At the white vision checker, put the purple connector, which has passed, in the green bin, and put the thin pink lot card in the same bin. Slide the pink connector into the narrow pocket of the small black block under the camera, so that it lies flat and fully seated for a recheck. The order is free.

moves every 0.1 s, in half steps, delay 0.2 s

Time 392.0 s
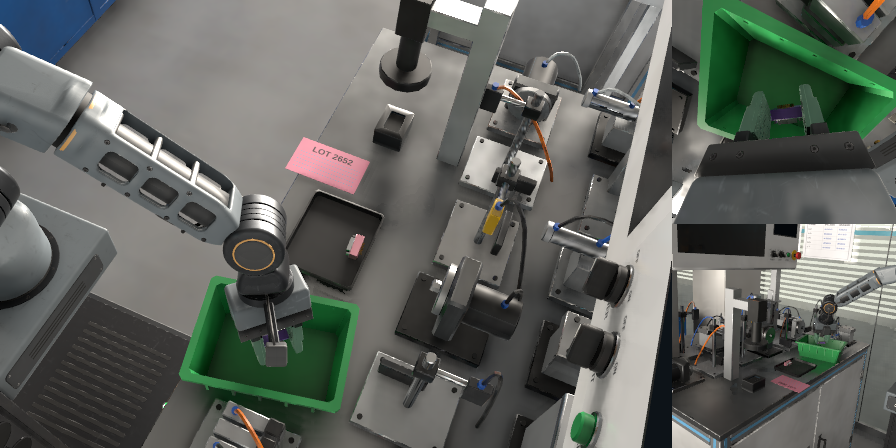C558 R498708327513594468407500464038e419616360

R500532502500502500500
R500514502
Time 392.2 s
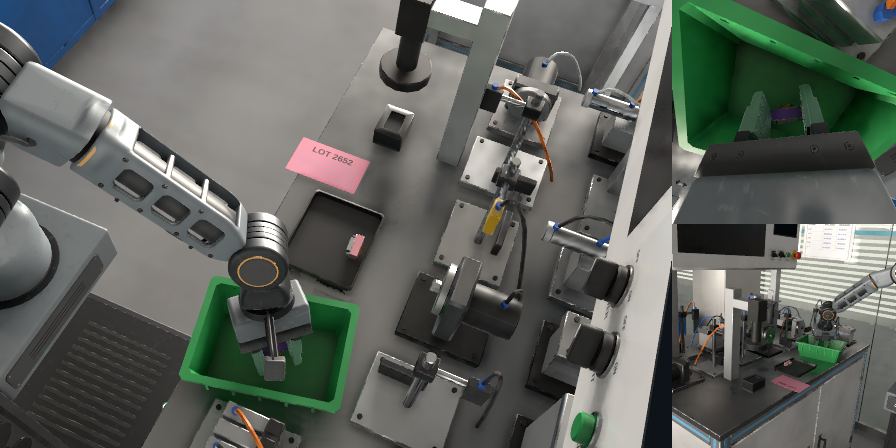C558 R498713327512594468406500466038e424618359

hold
R500500500
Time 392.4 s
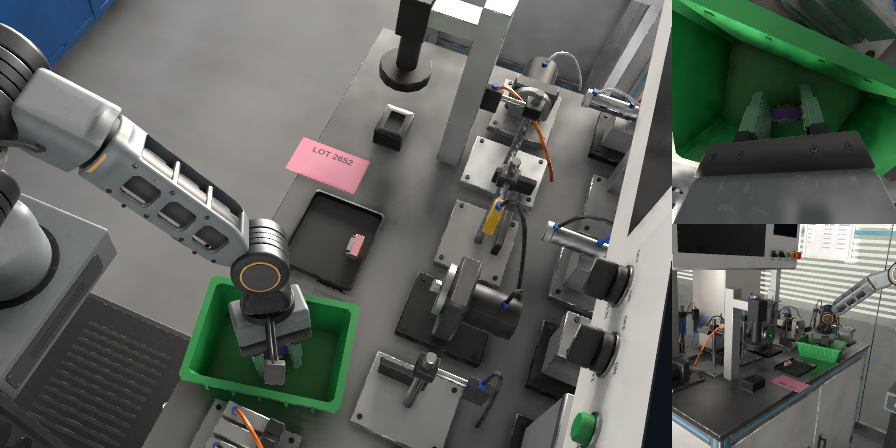C558 R498717327512594468406500466038e426619359

R500500500
R500500500500500500514
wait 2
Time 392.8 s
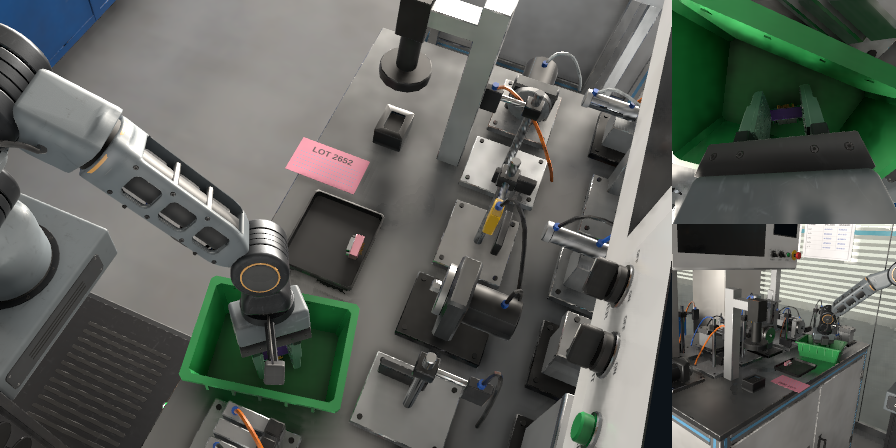C558 R498718327512594468406500467038e426620359

hold
hold
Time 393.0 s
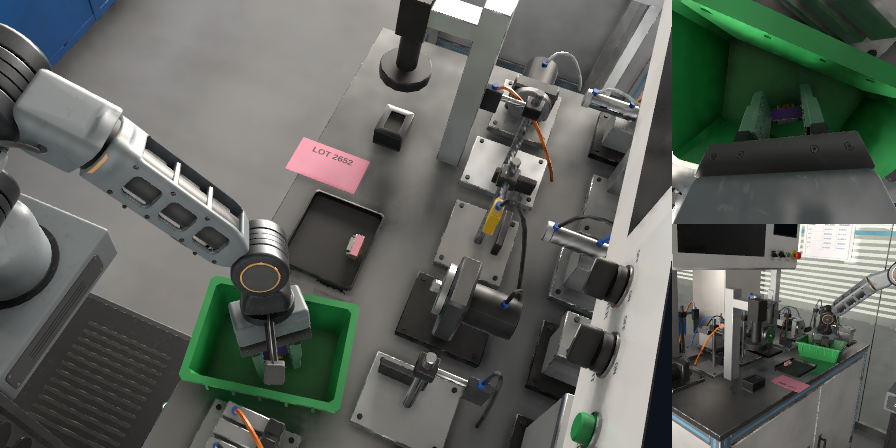C558 R498718327512594468406500467040e426620359

hold
hold
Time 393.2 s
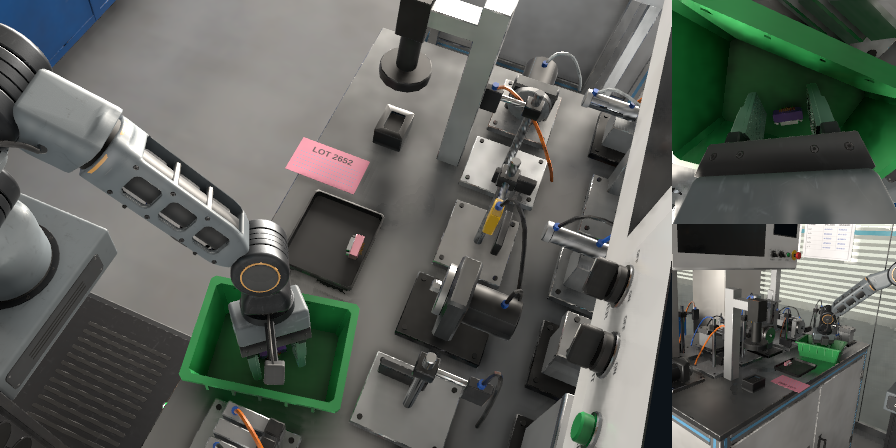C558 R498718327512594468406500467052e426620359

hold
R500486500498500498500
R502470500497500493500
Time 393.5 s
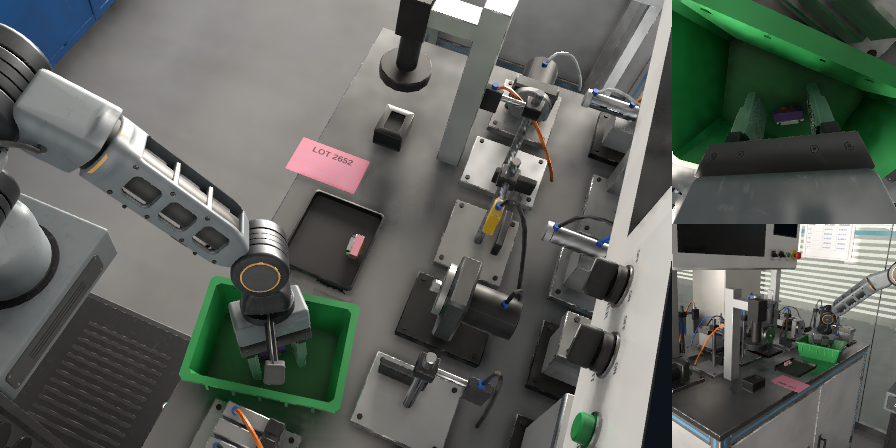C558 R498718327512594468406500467052e426620359

R502442500496498487500
R506420503492496483500
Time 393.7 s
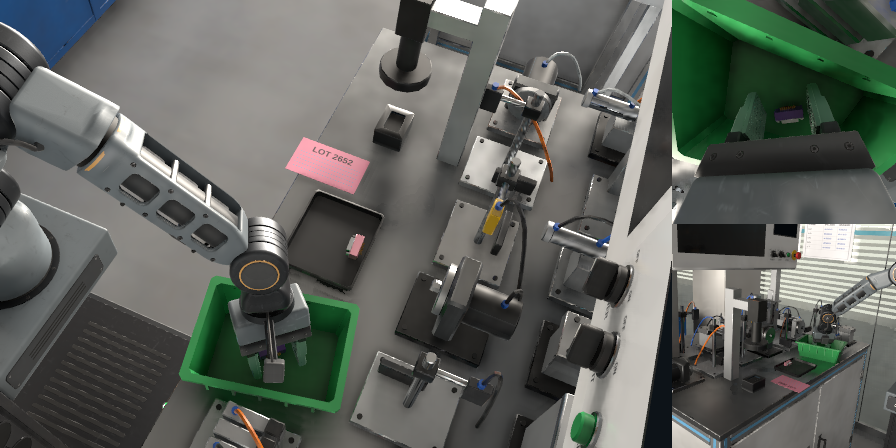C558 R498715327513594467406501467052e425619359

R515416520483490481500
R526428544472480482500
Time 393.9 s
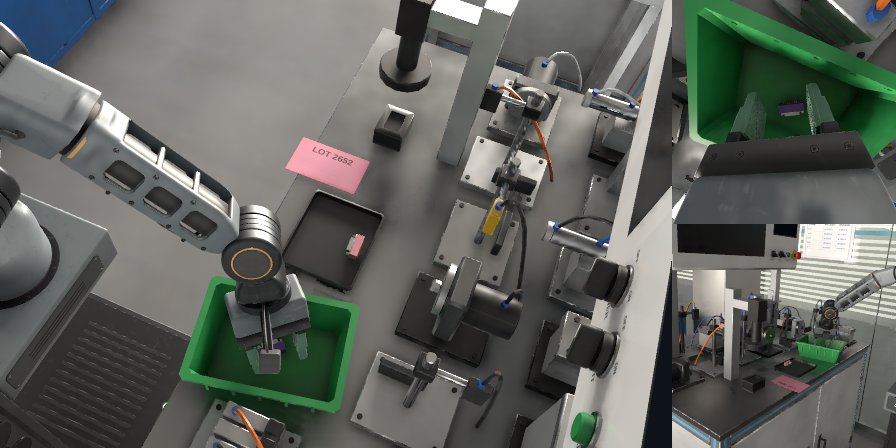C558 R498711327517593466406505466052e421617360

R535456562466472485500
R536482568464468487500
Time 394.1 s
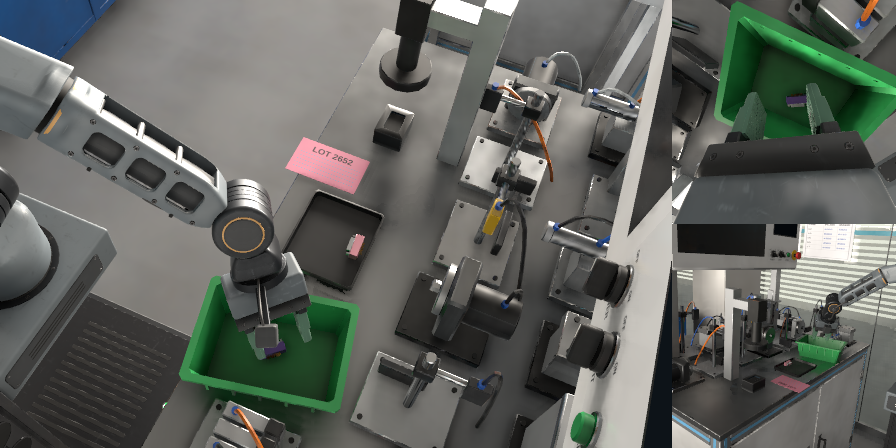C558 R500699330527587459409510460052e415614362

R540494573464464485500
R539498577466462483500
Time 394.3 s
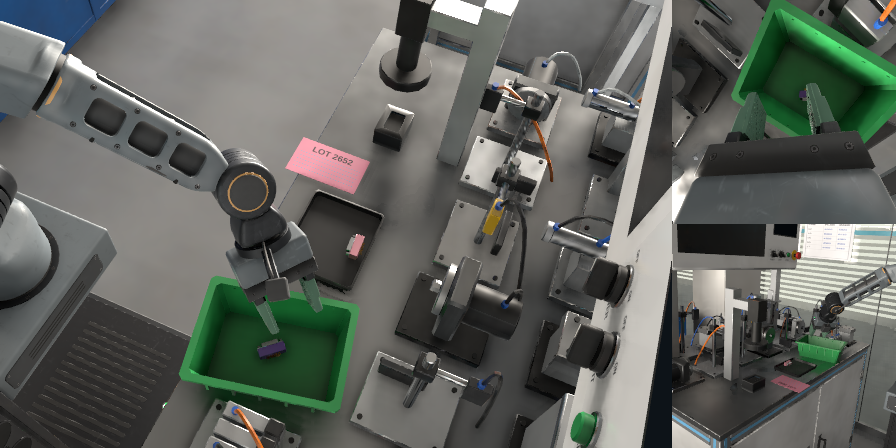C558 R504695338537579452414509449052e412613365

R539504579472462484500
R541512579476460484500
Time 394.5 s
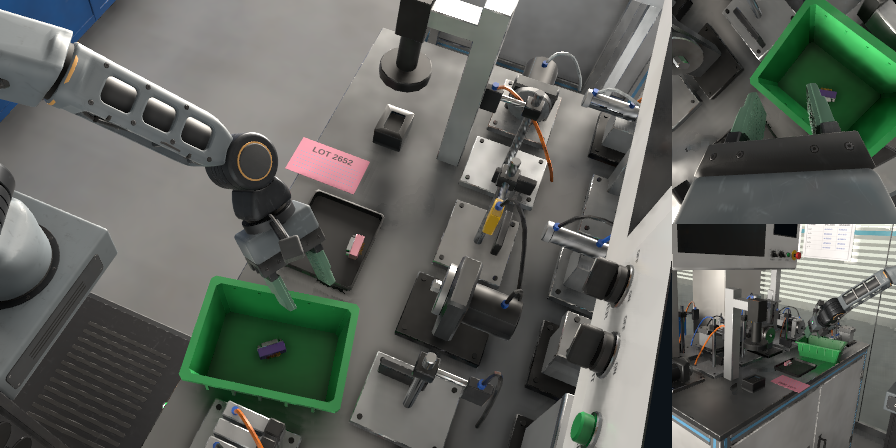C558 R507695344545572448421506440052e413613368

R539522579480458483500
R539530579486458486500
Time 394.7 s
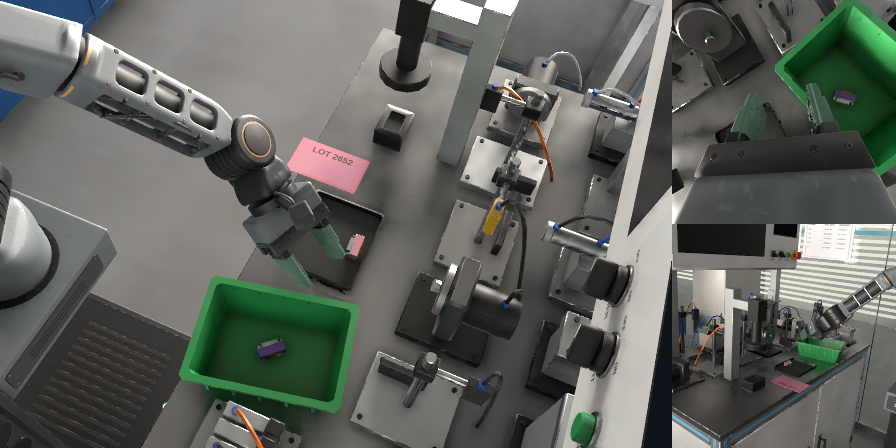C558 R512695355560561448433503426052e414614371

R537538576490460488500
R532540571493464491500
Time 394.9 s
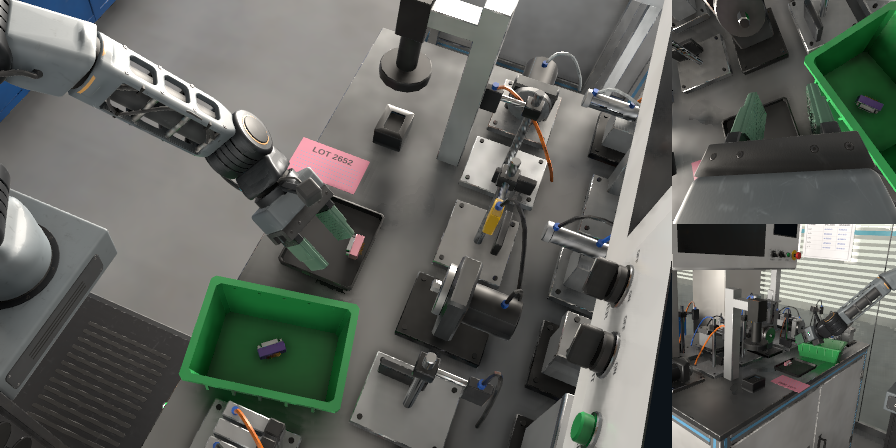C558 R517698364571554455446501416052e417615373

R523532552497472493500
R514522530499482496500
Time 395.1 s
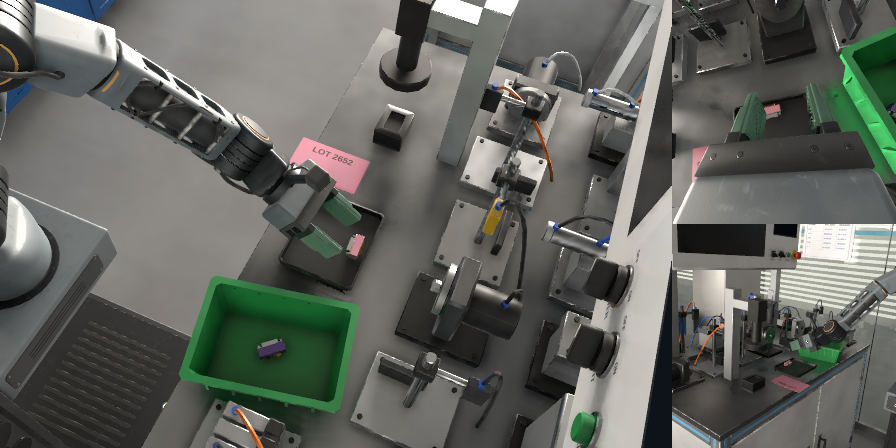C558 R521702372579549464459500409052e422617375

R506510513500492498500
hold
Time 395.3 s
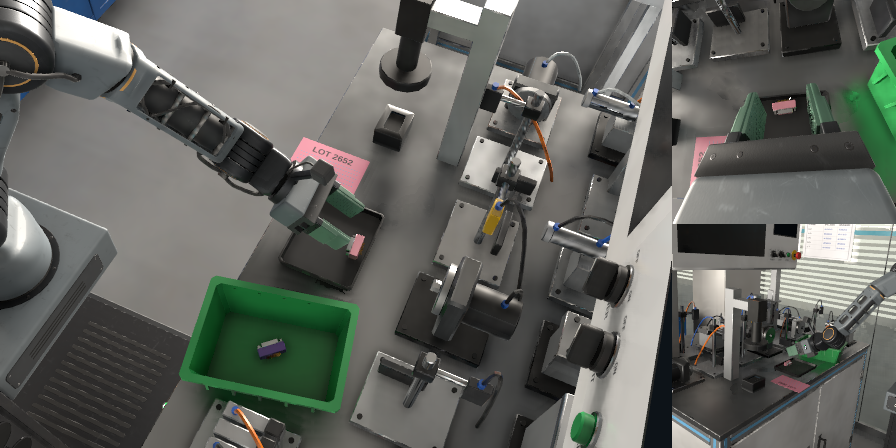C558 R522705377583548470466500406052e425619377

hold
hold
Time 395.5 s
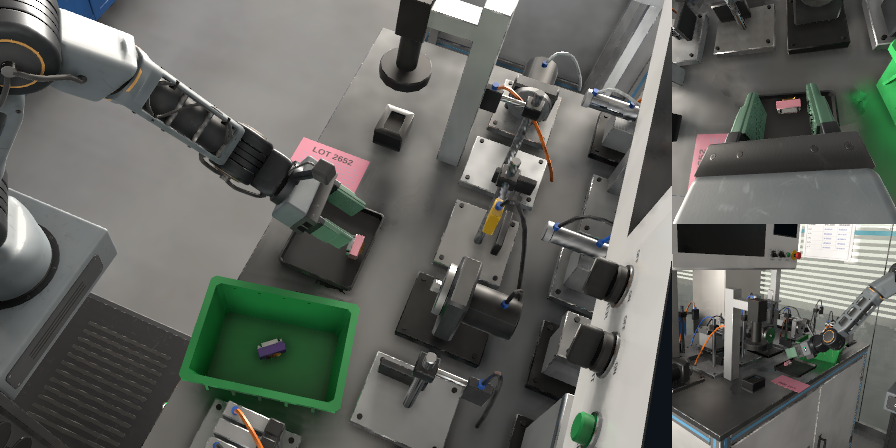C558 R523706379584547473469500405052e426620377

hold
R511508496
R521518493
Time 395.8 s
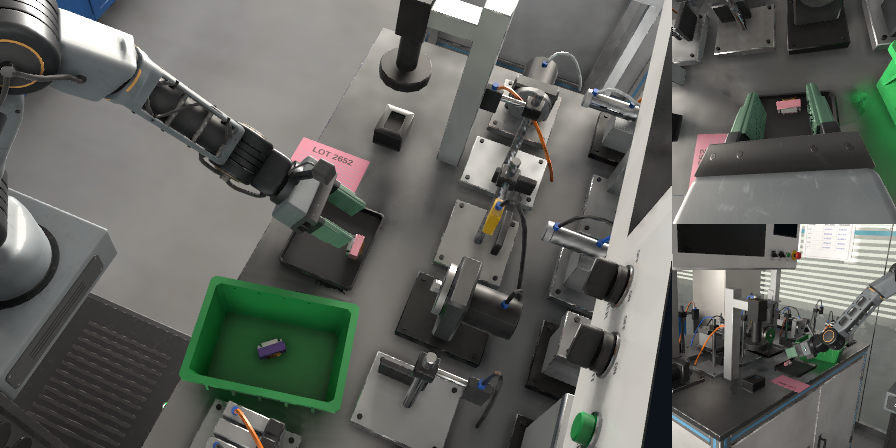C558 R523706379584547473469500405052e426620377

R528530490
R528538490
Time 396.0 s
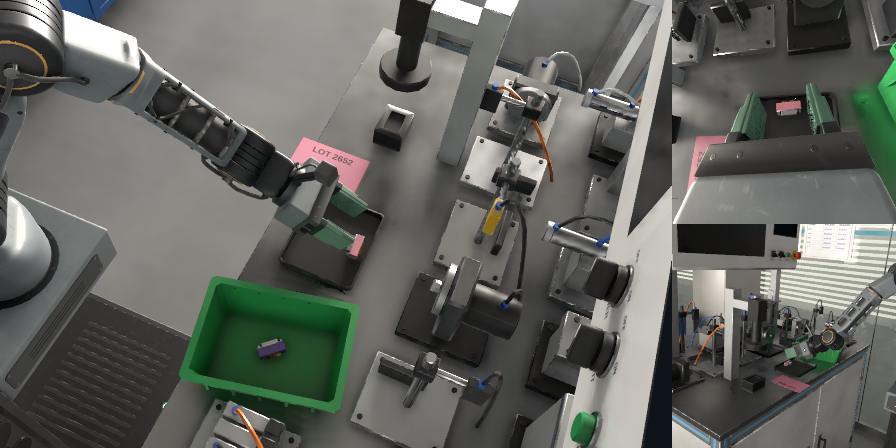C558 R525707378584547473469500405052e427620377

R517536492
R507528497
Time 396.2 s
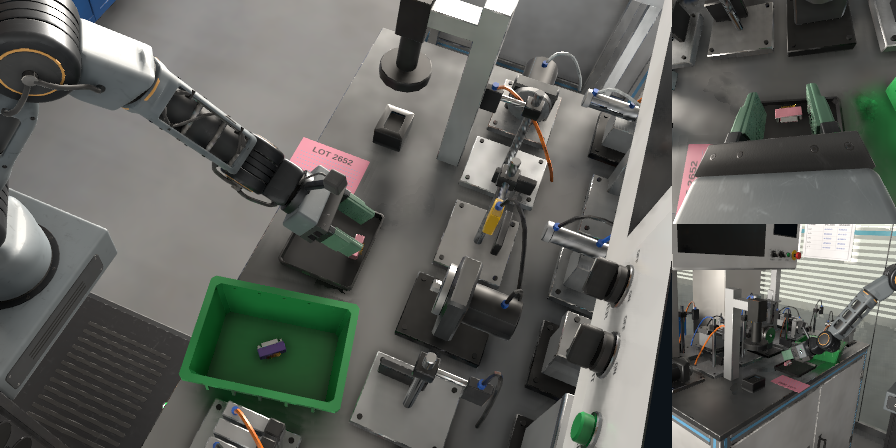C558 R528711377584547473469500405052e431623378

R500514500
hold
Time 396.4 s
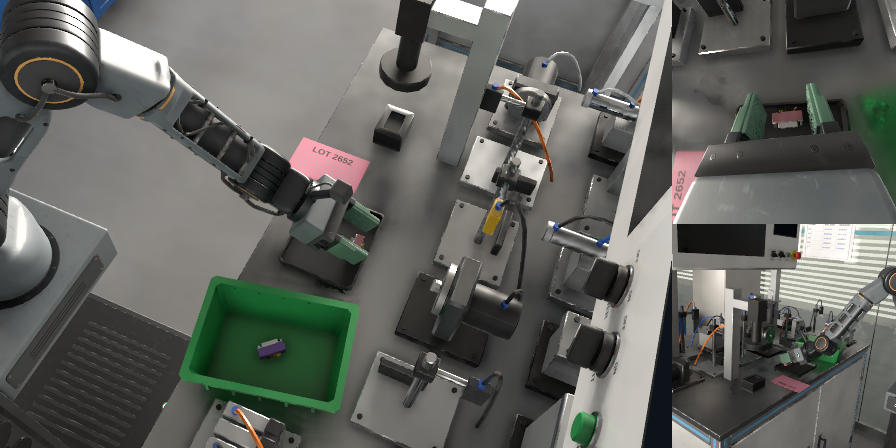C558 R529714376584547473469500405052e435625378

hold
R498500500500500500480
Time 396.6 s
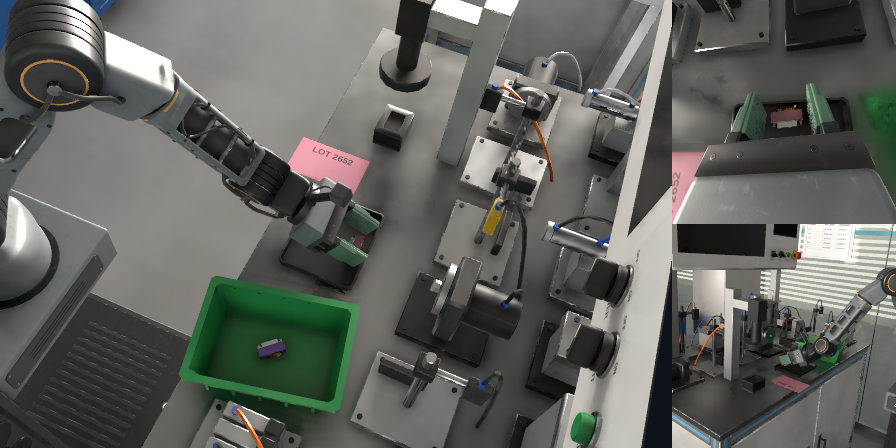C558 R529716376584547473469500405052e436626378

hold
hold
hold
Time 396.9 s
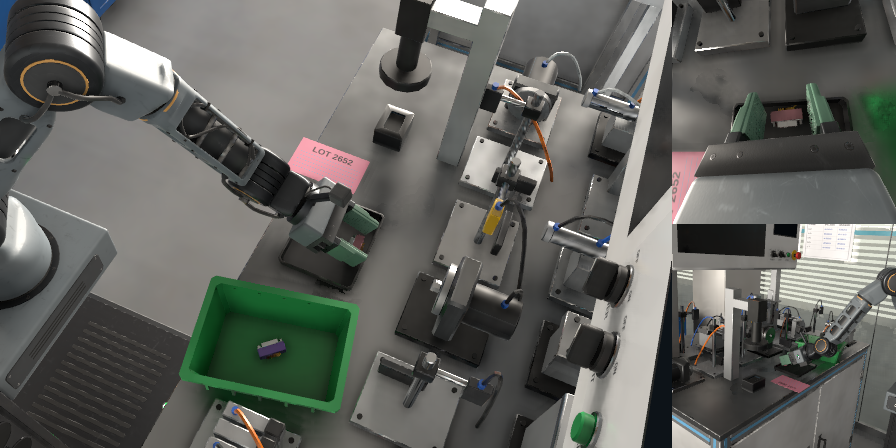C558 R529716376584547473469500405052e436626378

hold
hold
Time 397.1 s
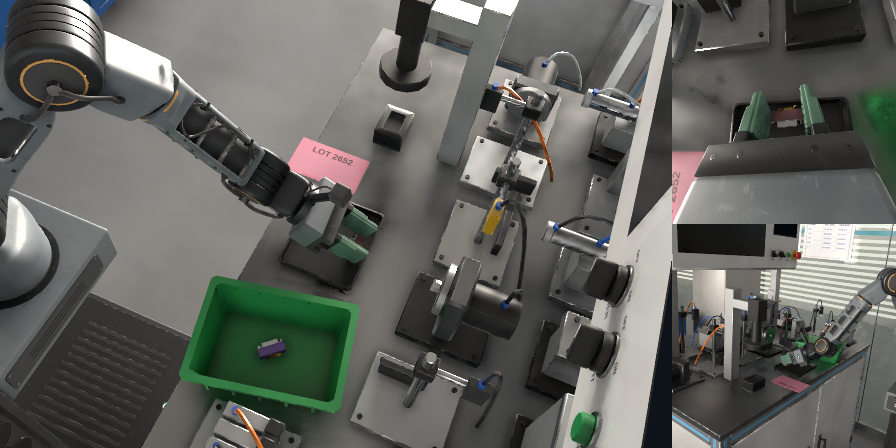C558 R529716376584547473469500405039e436626378

hold
R500500500500500500490
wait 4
R500486502500500498500
R497470508501500496500
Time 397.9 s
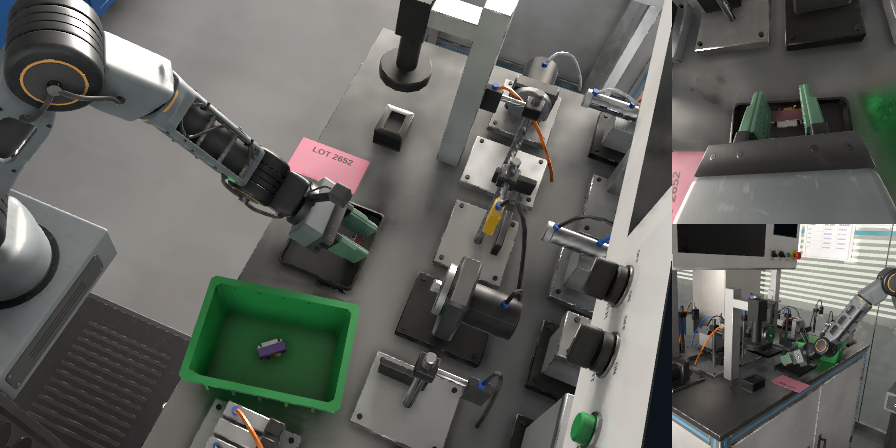C558 R529716376584547473469500405038e436626378

R494452525499498492500
R497444550498496488500
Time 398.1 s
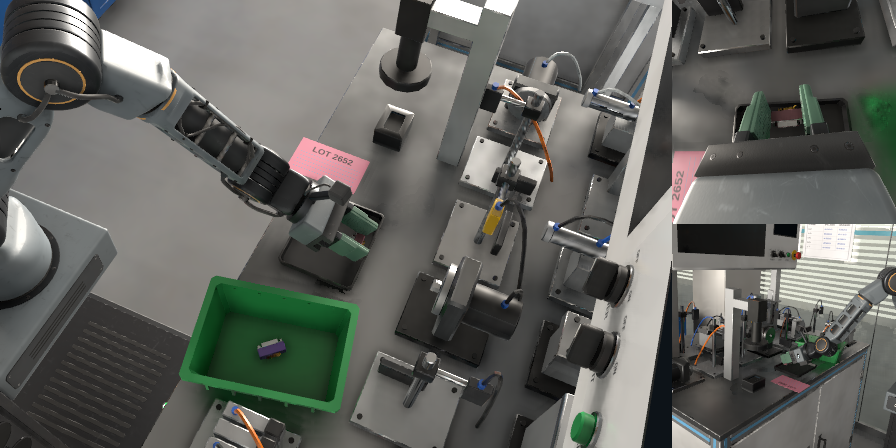C558 R529714377585546473469500405038e435626378

R501458577496496489500
R506480596493498491500
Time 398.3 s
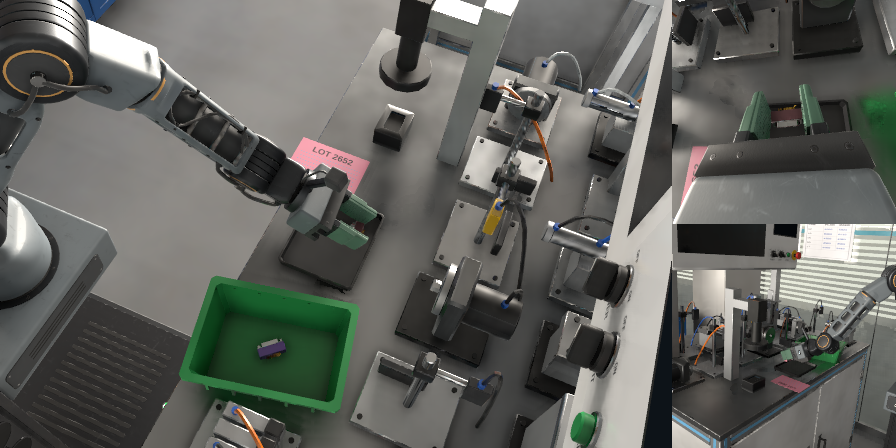C558 R528708380586543474470501405038e432624378

R509494604491500493500
R509500604493500493500
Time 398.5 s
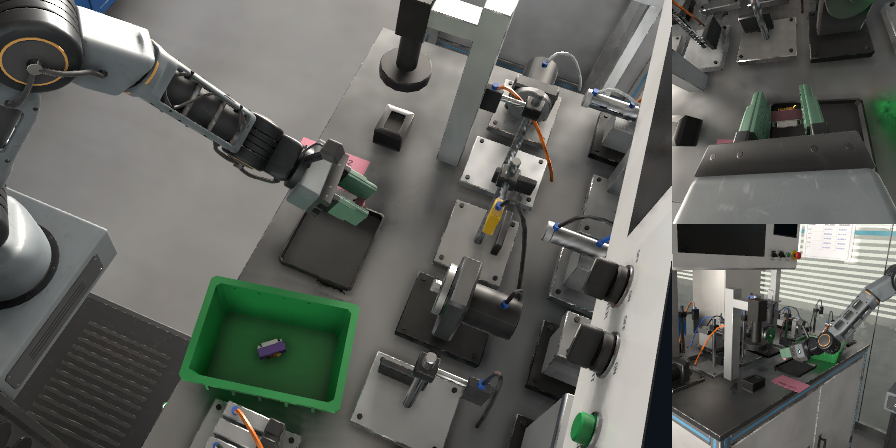C558 R528705390588539474471501404038e430623381

R507500604495502493500
R509498604495504493500
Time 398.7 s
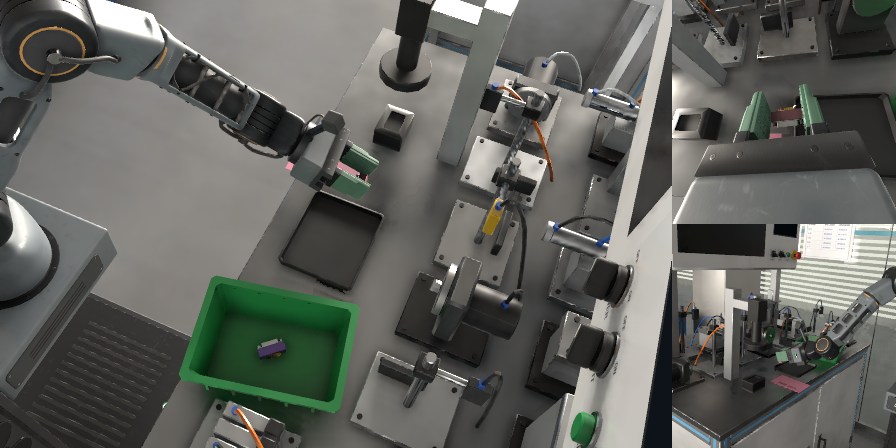C558 R529704401589536472471498404038e431625387

R509498604495506493500
R507498602499508494500
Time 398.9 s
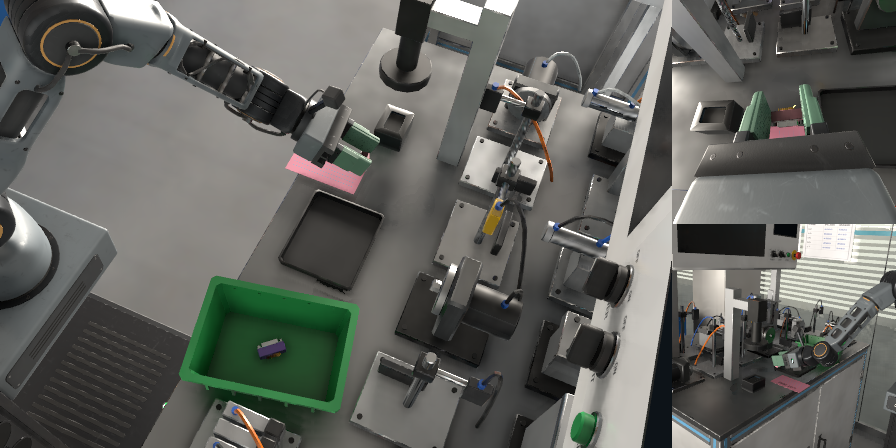C558 R530704413590533471470497405038e433628393

R506498596501508494500
R506500586503508494500
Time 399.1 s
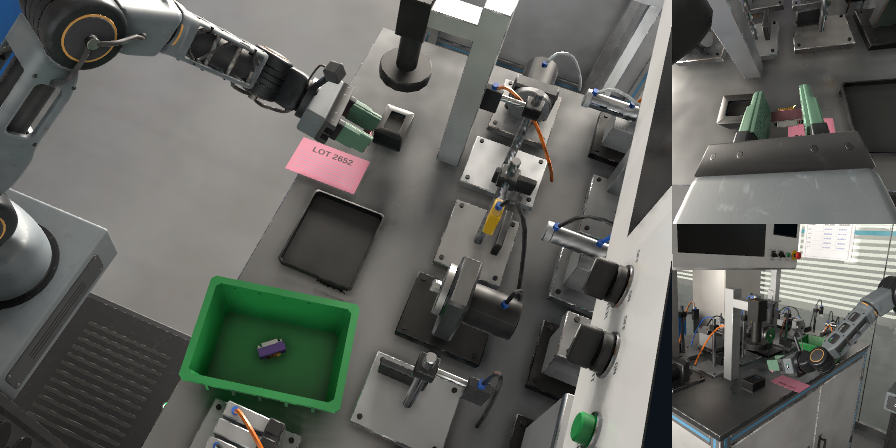C558 R531704424590530467467497406038e434633400

R505500561503506496500
R502500539502504498500
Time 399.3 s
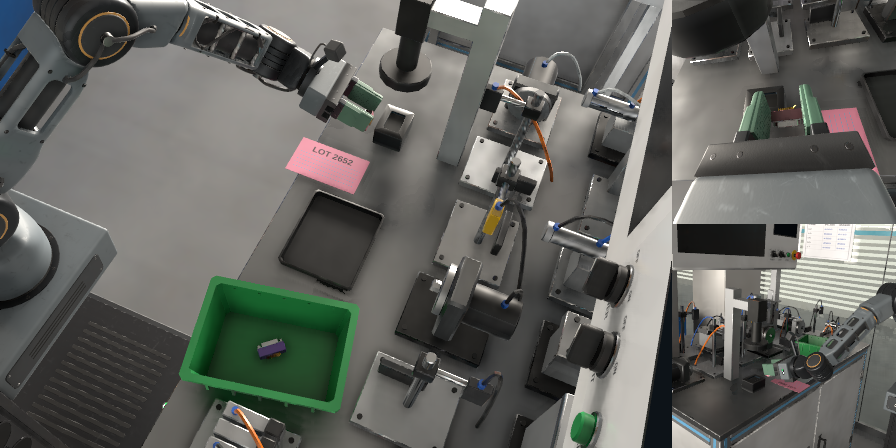C558 R531704433589529465464498407038e435638406

R501498518
hold
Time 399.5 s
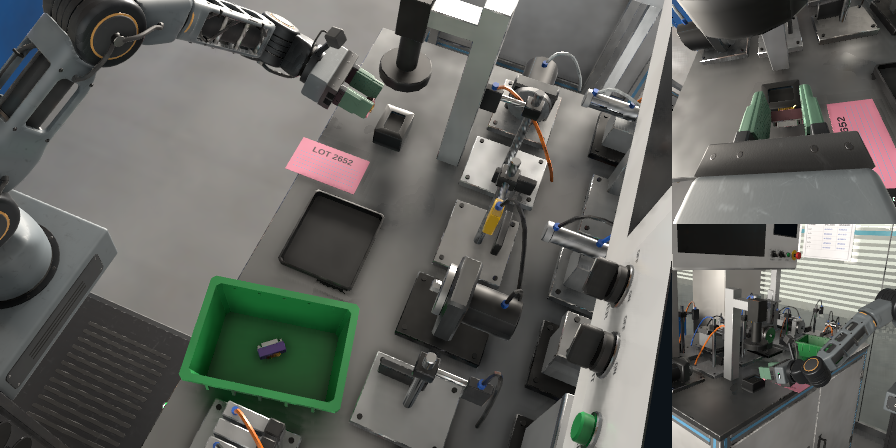C558 R532704441588528463461499408038e436642410

hold
hold
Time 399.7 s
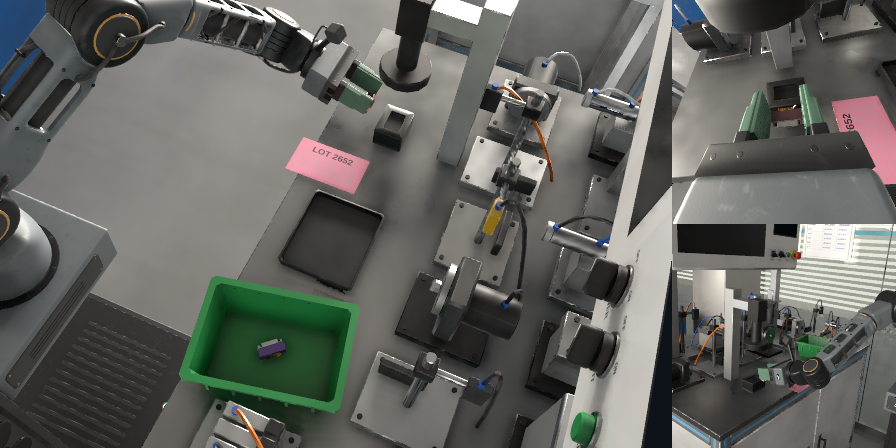C558 R532704442588528462461500408038e436644412

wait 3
R511500496
R524502491
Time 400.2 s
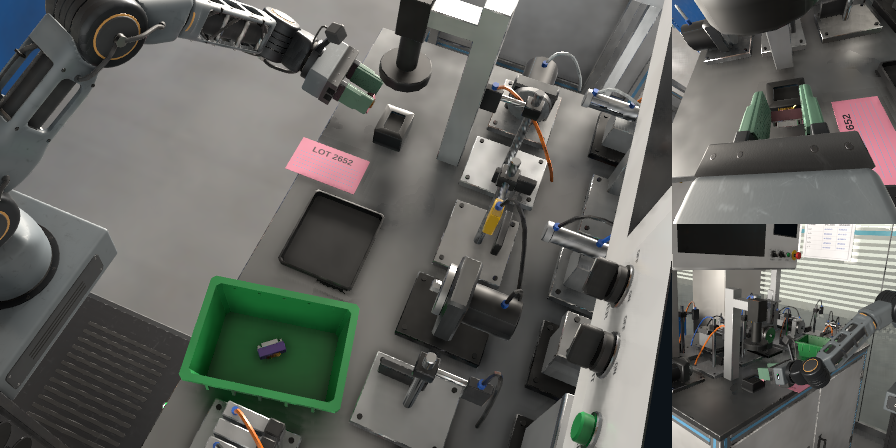C558 R532704442588528463461500408038e436643412

R541504486500500498500
R551506481
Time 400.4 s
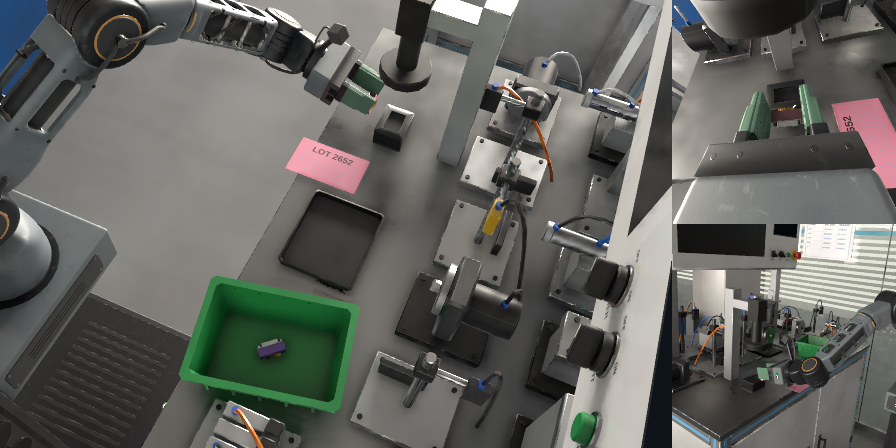C558 R532704442588528463461500408038e436644412

R549510481
R537514485500498500500
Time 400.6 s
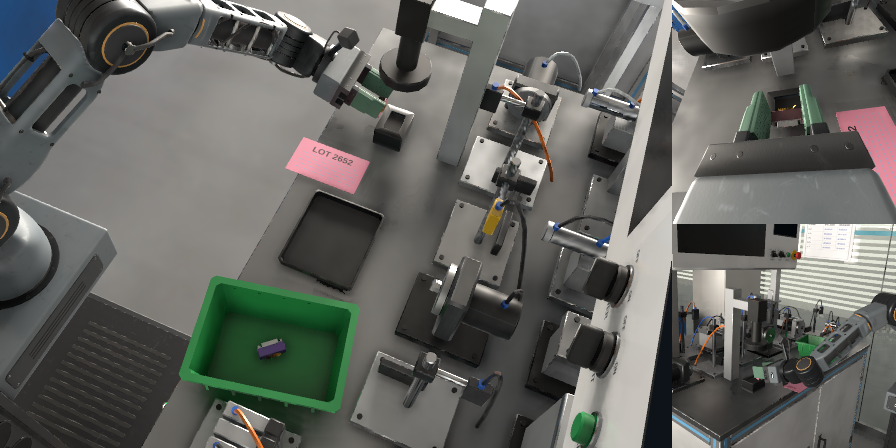C558 R538704440588528462461500408038e439646411

R519514493
R506512499
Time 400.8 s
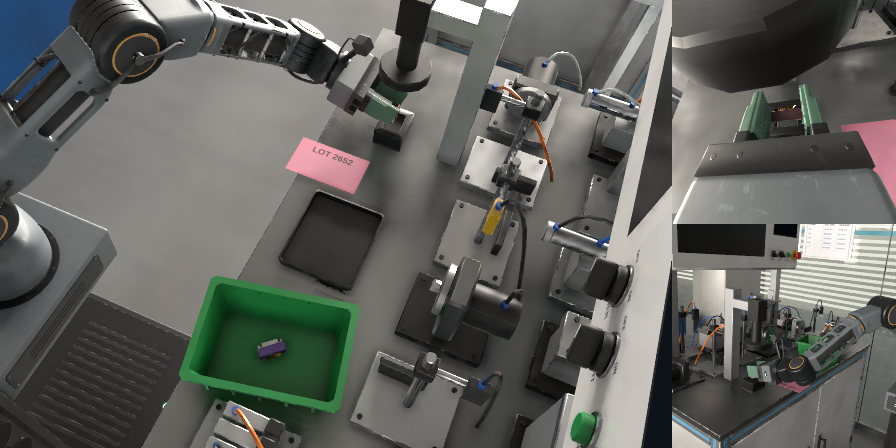C558 R542705438588528462461500408038e442649410

R500510500
R500508500
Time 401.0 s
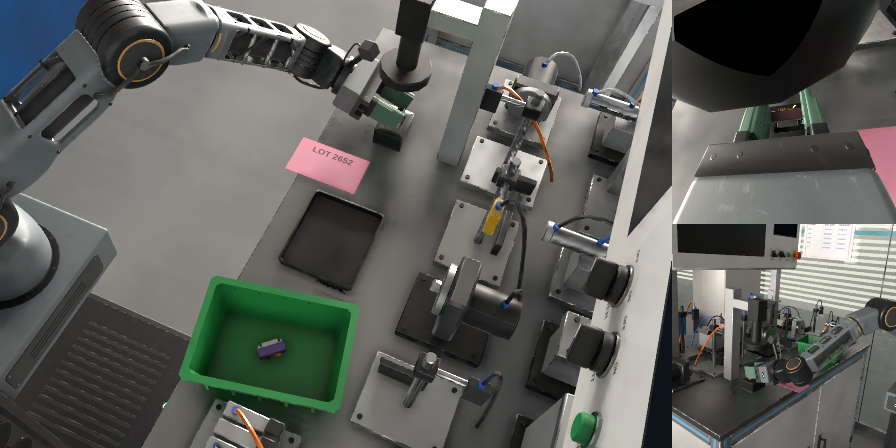C558 R545707437589528463462500408038e443651410

R498506500
R496502501
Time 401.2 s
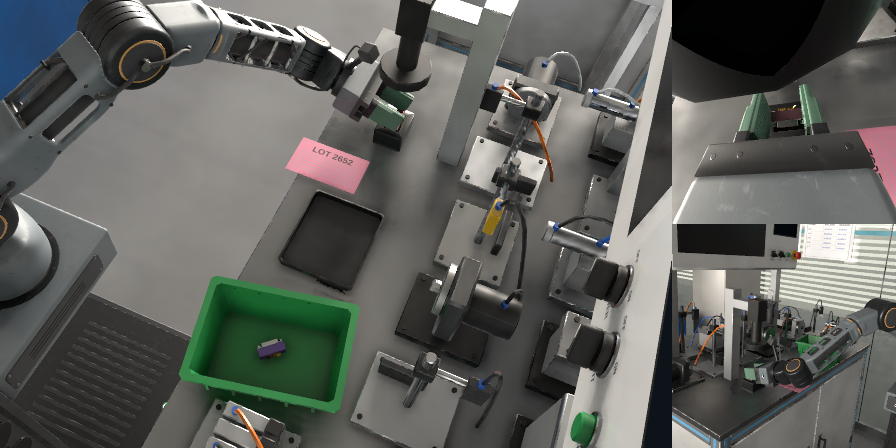C558 R545708437589528463462500408038e443651410

hold
hold
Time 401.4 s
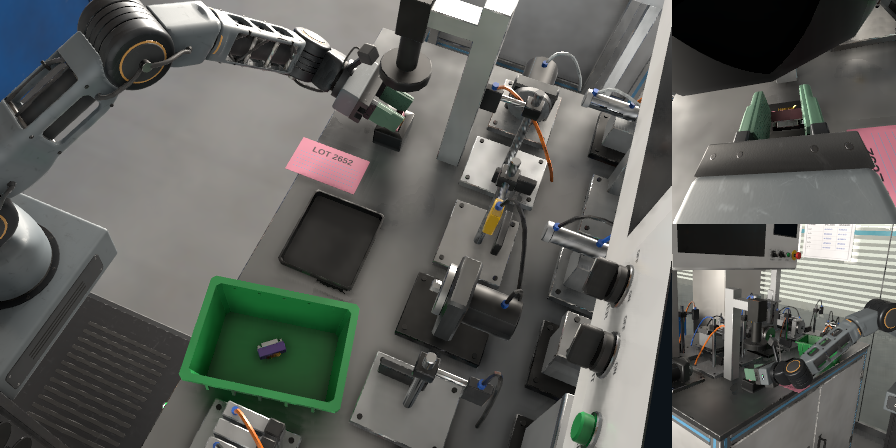C558 R545709437589527463461500408038e444652410

hold
R500502500500500500514
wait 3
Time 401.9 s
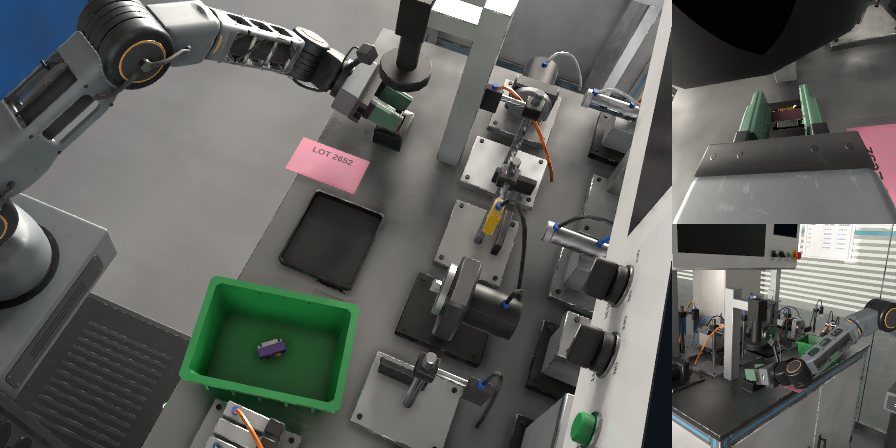C558 R545709437589527463461500408038e443651410

hold
hold
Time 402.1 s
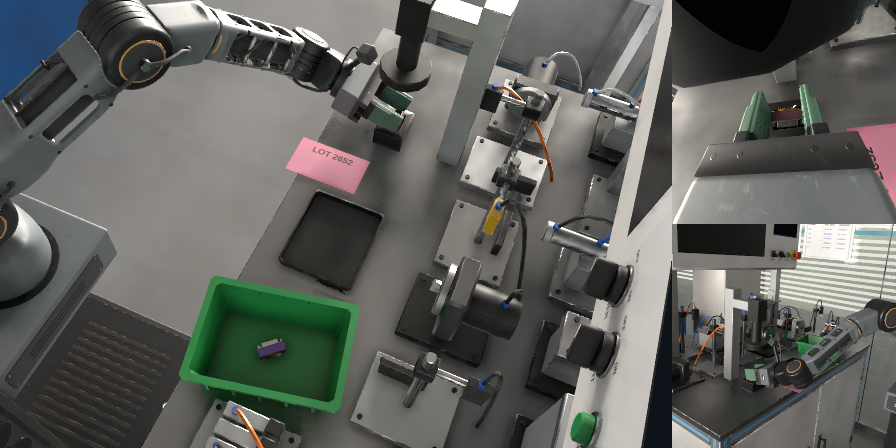C558 R544709437589527463461500408042e443652410

hold
hold
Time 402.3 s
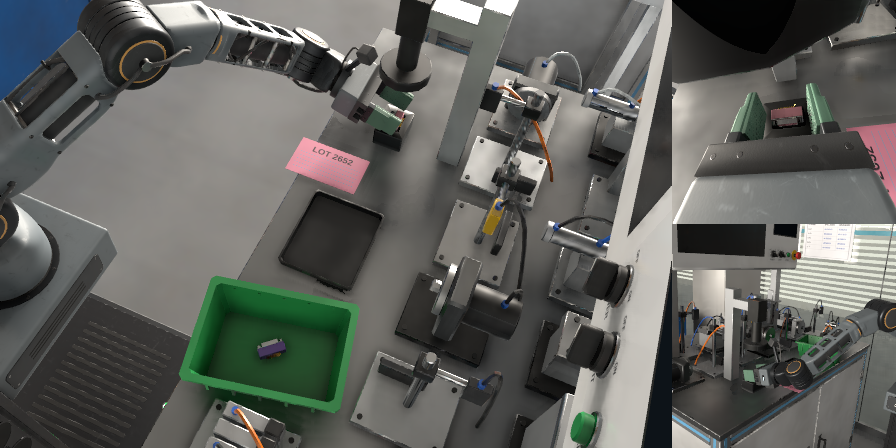C558 R545709437589527463461500408052e443652410

R489494504
R476490509498500500497
R454484511490498502500
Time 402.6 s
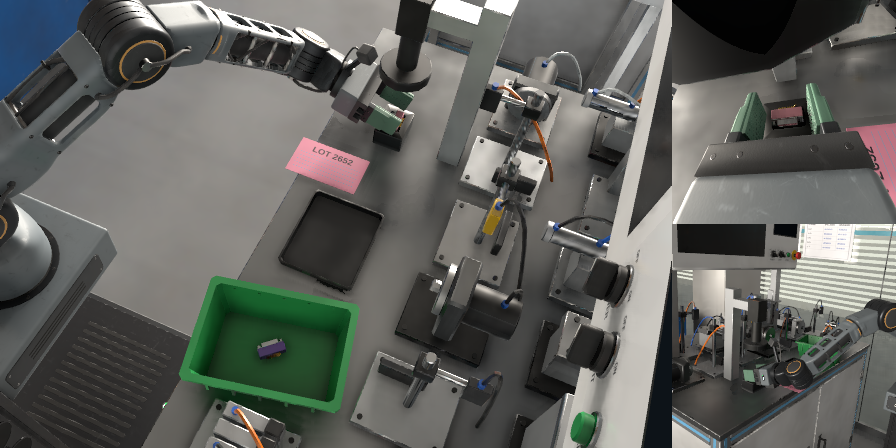C558 R544709437589527463461500408052e443652410

R436482511477496507500
R433486500462496511500
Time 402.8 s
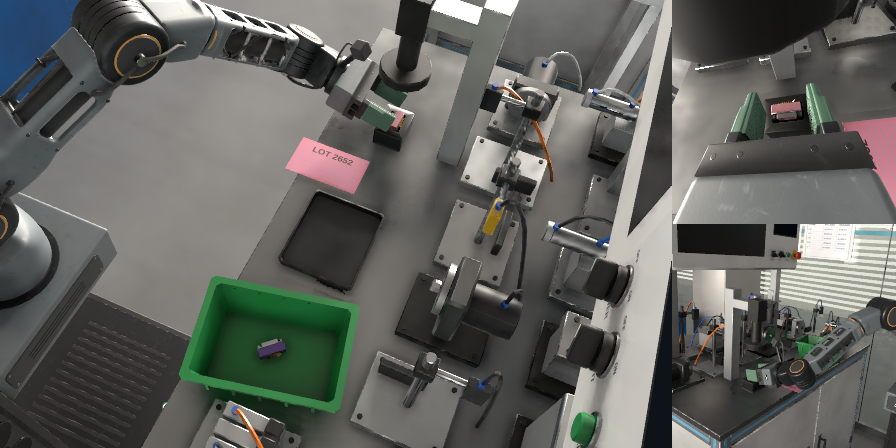C558 R542708438589527463461500408052e442650411

R439496489452494513492
R446502482447494514500
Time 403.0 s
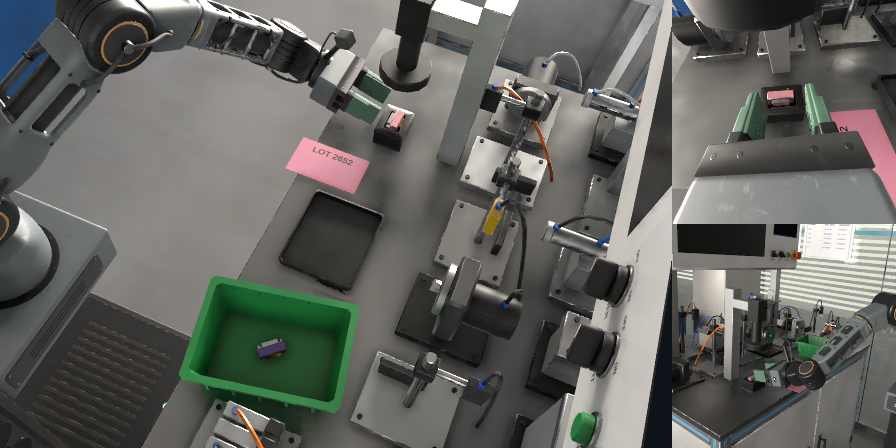C558 R535706440589526462463492407049e438646411

R446500482447494514496
R448500484447492514500
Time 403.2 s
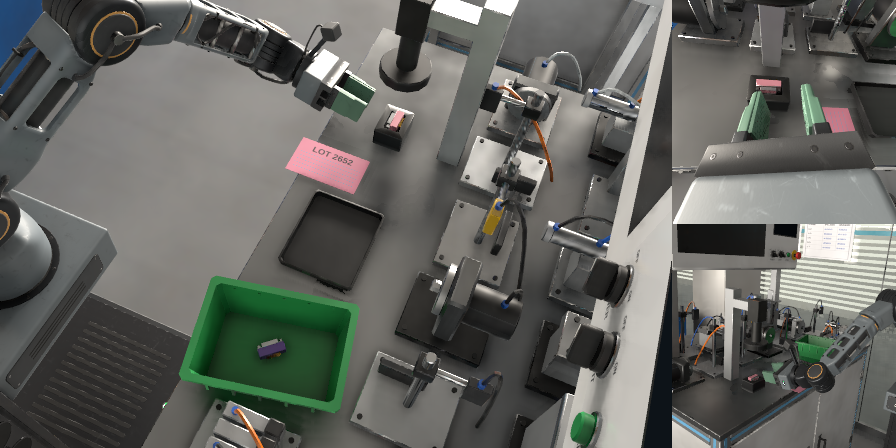C558 R528705439589523460466473410041e435643412

R448500484447492514497
R448504482447494514500
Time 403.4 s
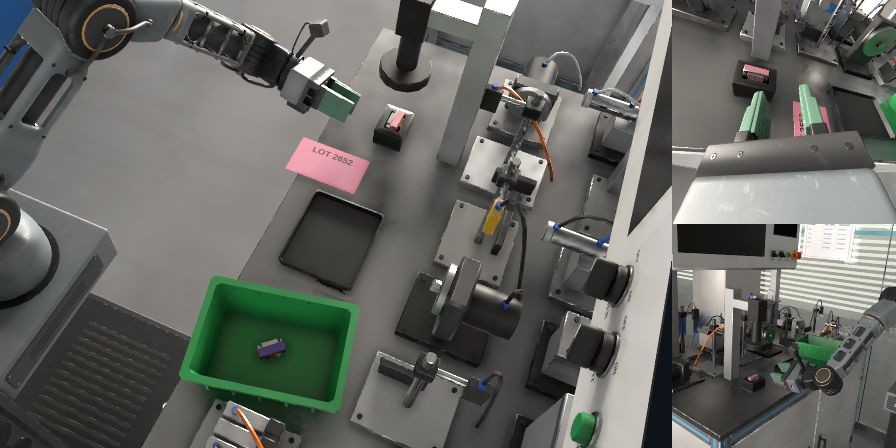C558 R522706436589520458470454416037e433640412

R448508484448494512497
R448514484448492512500
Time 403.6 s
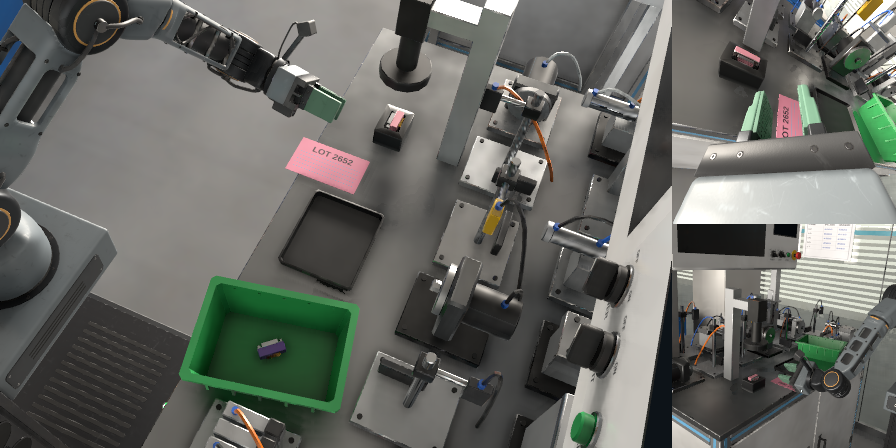C558 R517706435589516457476437426034e431638412

R448518484447492514500
R450526484447494514500
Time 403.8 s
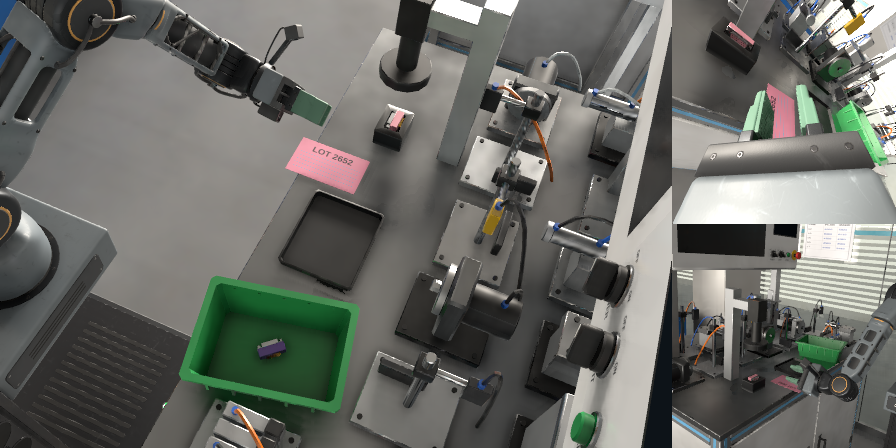C558 R511706433590511457481422440031e429637412

R449534486449494515500
R453538487452494513500
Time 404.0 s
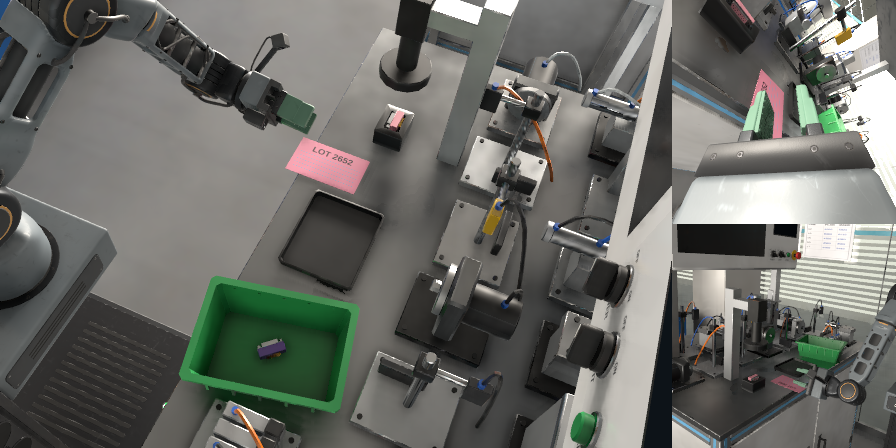C558 R504709431591506458489408461031e427637413

R461536488458494510500
R473528492471496508500
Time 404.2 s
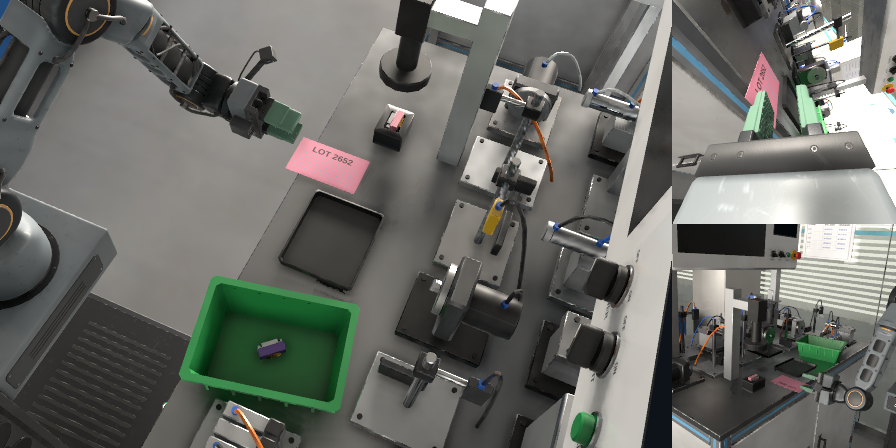C558 R499712430591504459493403475031e426638415

R482518495483498506500
R492510497492500503500
